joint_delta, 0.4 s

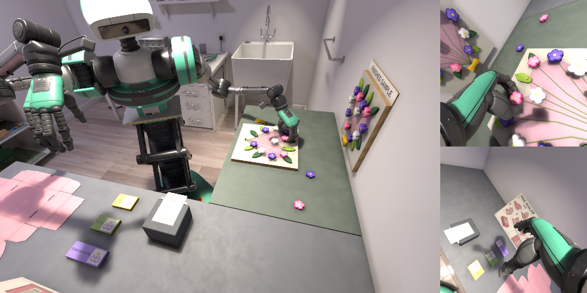R joints 109 40 -72 107 -106 98 -117, 487 -97 390, 0 0 -100, 100 0 0, 96, tips 15 -12 123, 21 106 124, 4 106 125, -13 107 122, -28 104 102. L joints -31 27 59 110 52 -69 -9, 253 613 43, 0 -1 -100, -89 -45 1, 31, tips 15 -24 125, 24 -70 125, 5 -71 125, -10 -41 56, -22 -42 51. Torso joints 283. Base. Camera 961 198 667, -75 10 -65, 19 98 -7

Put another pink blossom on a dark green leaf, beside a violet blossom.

L496505515513508482507501t500497500i500500500m501501500r500501510l501503509 B500500500
